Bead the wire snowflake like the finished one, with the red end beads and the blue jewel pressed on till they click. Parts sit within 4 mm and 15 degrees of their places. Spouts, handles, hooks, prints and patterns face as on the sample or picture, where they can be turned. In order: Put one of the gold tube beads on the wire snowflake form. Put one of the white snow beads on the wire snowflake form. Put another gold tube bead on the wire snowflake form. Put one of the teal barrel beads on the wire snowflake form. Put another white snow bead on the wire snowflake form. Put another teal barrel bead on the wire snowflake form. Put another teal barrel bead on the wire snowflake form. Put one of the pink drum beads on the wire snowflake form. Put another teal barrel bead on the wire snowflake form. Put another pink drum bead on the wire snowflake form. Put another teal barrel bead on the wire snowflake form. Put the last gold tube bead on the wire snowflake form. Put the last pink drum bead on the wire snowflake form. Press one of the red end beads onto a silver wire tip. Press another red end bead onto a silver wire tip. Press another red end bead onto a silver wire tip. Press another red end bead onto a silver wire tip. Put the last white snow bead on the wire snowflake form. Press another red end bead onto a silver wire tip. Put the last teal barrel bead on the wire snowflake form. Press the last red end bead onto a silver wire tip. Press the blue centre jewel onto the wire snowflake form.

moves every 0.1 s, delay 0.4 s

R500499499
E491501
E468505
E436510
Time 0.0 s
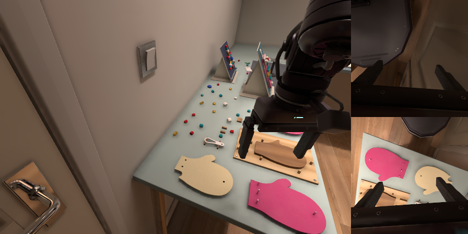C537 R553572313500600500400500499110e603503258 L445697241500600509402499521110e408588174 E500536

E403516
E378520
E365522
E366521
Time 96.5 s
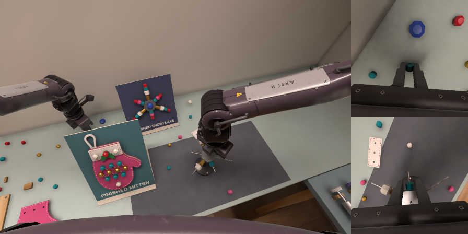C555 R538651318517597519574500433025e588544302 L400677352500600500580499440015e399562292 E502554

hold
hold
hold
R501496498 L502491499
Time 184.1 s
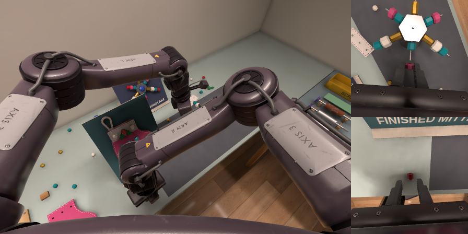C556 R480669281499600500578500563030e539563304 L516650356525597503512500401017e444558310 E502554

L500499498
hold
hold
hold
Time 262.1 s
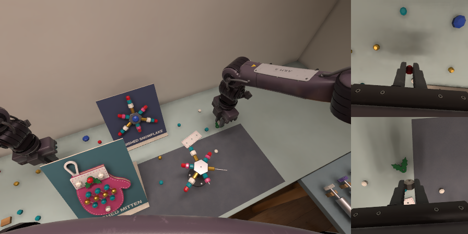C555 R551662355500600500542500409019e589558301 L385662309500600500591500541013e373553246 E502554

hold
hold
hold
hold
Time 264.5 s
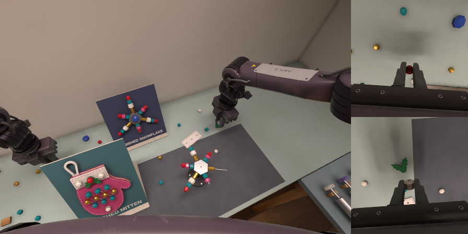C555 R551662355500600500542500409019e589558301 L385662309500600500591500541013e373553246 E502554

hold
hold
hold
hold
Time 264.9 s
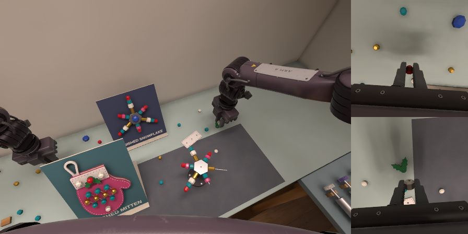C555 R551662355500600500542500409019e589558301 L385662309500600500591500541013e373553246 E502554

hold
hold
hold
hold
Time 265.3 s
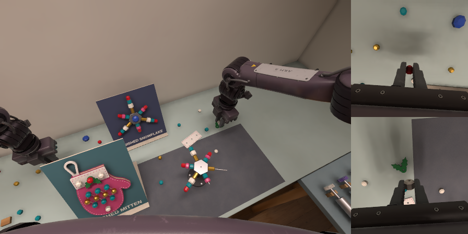C555 R551662355500600500542500409019e589558301 L385662309500600500591500541013e373553246 E502554

hold
L502491499
L506482500
L517470502
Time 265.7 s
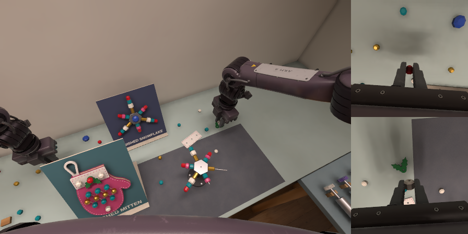C555 R551662355500600500542500409019e589558301 L385662309500600500591500541013e373553246 E502554

L529462505
L542461508
L551465510
L556470511
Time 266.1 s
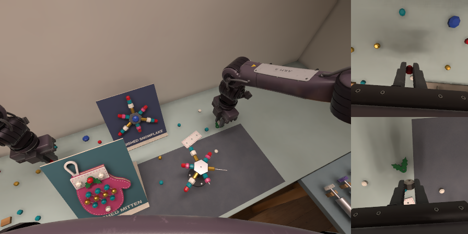C555 R551662355500600500542500409019e589558301 L387657309500600500591500541013e372553245 E502554

L558474511
Re497501502 L560478510e515489546
L562481510e520479549
L562483511e528471552
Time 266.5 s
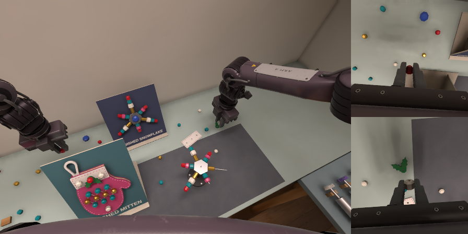C555 R551662355500600500542500409019e589558301 L405641314500600500591500541013e373552249 E502554

L563486510e535466551
L563489510e543466549
L563492510e548472545
L563495510e551484541
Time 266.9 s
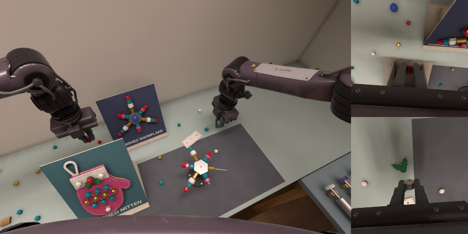C555 R551662355500600500542500409019e589557301 L432631319500600500591500541013e379547267 E502554

L563497509e553495537
L564501508e554502533
L563506507e557507529
L562512506e557511524
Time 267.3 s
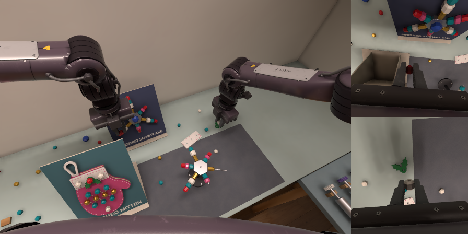C556 R551662355500600500542500409019e589557301 L459628324499600500591501541013e396533288 E502554

L560518505e558515519
L553527502e554521514
L544534498e546525509
L530535496e534525505
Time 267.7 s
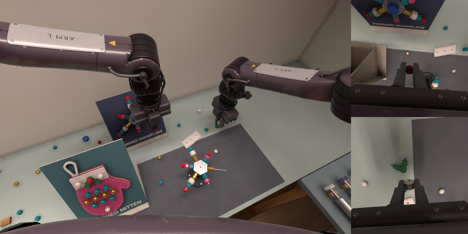C556 R550662355500600500542500409019e589557301 L487629328499600500591501541013e420532303 E502554

L517532495e523520502
L506523495e511514501
L501513496e505512500
L499506498e503505500
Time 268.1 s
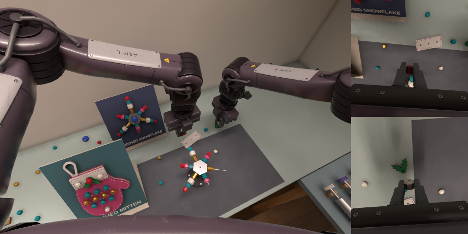C556 R550662355500600500542500409019e588557301 L509642329499600499591501541013e442540309 E502554

L499502499500501500500e503501500
Le502501500
hold
hold
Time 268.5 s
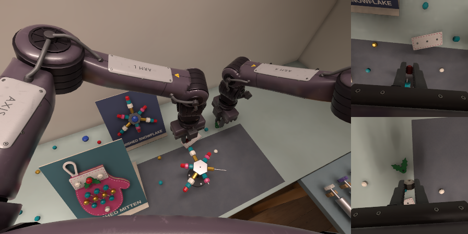C556 R550662355500600500542500409019e589557301 L512651327500600500591500541013e449546310 E502554

hold
hold
hold
hold
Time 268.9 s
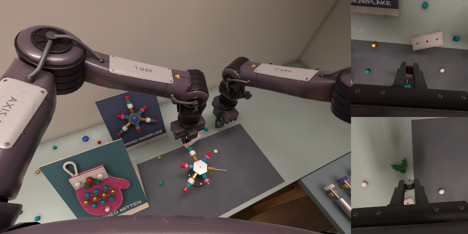C556 R550662355500600500542500409019e588557301 L512652327499600500592500540013e449547310 E502554

hold
L499499498
L499498495
L500497493
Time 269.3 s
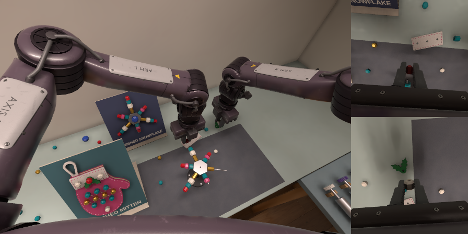C556 R550662355500600500542500409019e589557301 L512652327499600500592500540013e449547310 E502554

L501497491
L502498490
L502499491
L501500494
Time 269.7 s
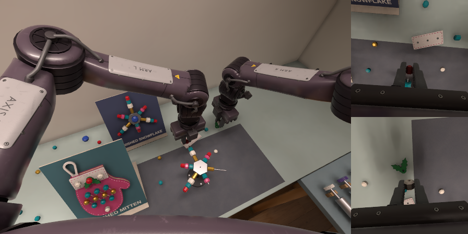C556 R550662355500600500542500409019e589557301 L512651326500600500592500540013e449547310 E502554

L501500495
L501499494
L501499494
L501499494
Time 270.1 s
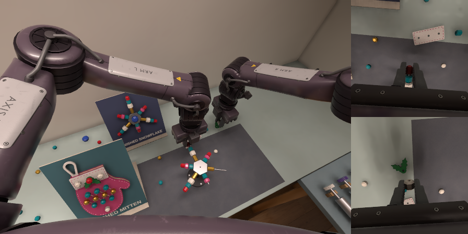C556 R550662355500600500542500409019e589557301 L513651323499600500592500540013e449547310 E502554

L502499491
L503499489
L504499488
L504499486
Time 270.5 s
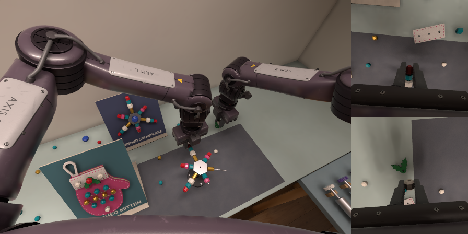C556 R550662355500600500542500409019e589557301 L514651322499600501591500540013e450547310 E502554

hold
L505499485
hold
hold
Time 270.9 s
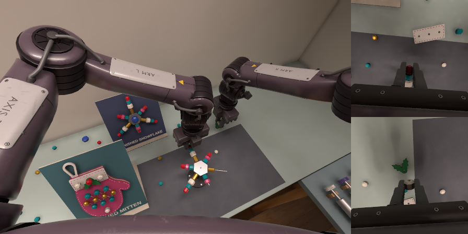C556 R551662354500600500542500409019e589557300 L514651320499600502591500541013e450547308 E502554

hold
hold
hold
hold
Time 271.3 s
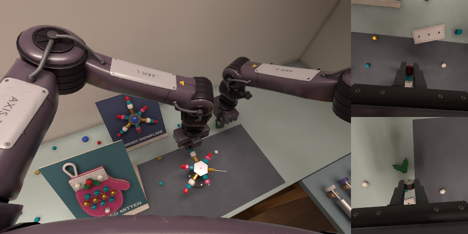C556 R551662354500600500542500409019e590557299 L514651320499600503591500541013e451547308 E502554

L503499488
L502499492
L500499495
L499499498
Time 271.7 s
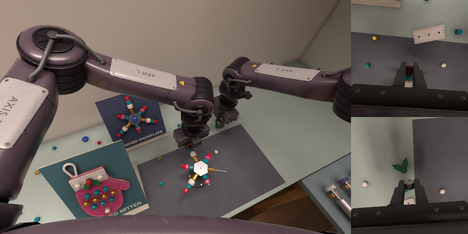C556 R551662354500600500542500409019e590557299 L514651320498600503591500541013e451547308 E502554

L499499499
L498499500499500499500
hold
hold
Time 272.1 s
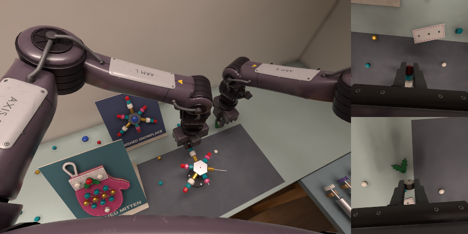C556 R550662354500600500542500409019e589557300 L514651321499600501591500540013e450547309 E502554

hold
L499499499
L499499499500500500510
L499499498
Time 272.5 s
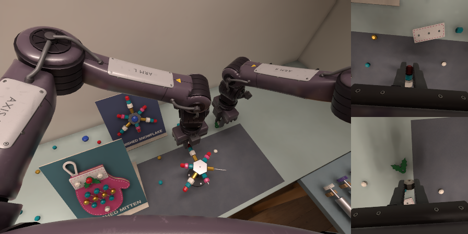C556 R550662355500600500542500409019e588557301 L514651322500600500592500540013e449547310 E502554

hold
hold
hold
hold
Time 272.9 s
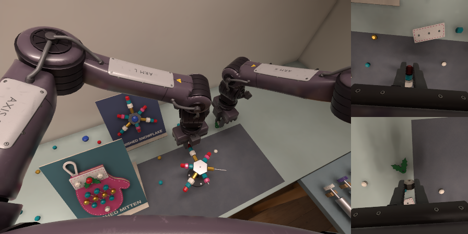C556 R550662355500600500542500409019e588557301 L514651322500600500592500540013e449547310 E502554

hold
hold
hold
hold
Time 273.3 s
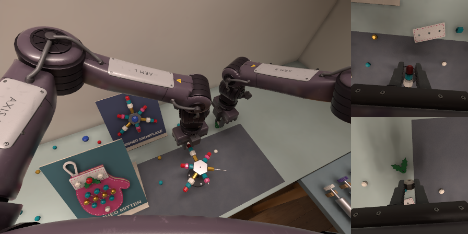C556 R550662355500600500542500409019e589557301 L514651322500600500592500540023e449547310 E502554

L497499499
hold
hold
hold
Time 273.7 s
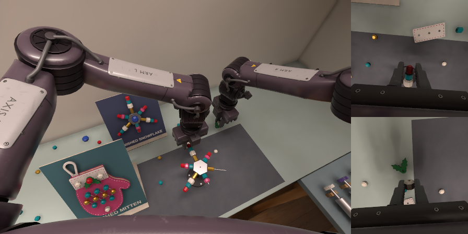C556 R550662355500600500542500409019e589557301 L514651322500600500592500540023e449547310 E502554

hold
hold
hold
hold
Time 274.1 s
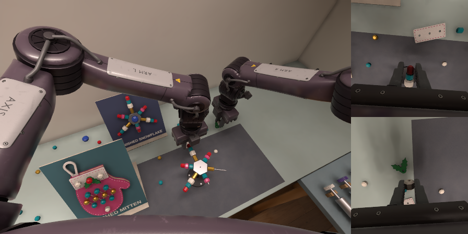C556 R550662355500600500542500409019e589557301 L513651322500600500592500540023e448547310 E502554

hold
hold
hold
hold
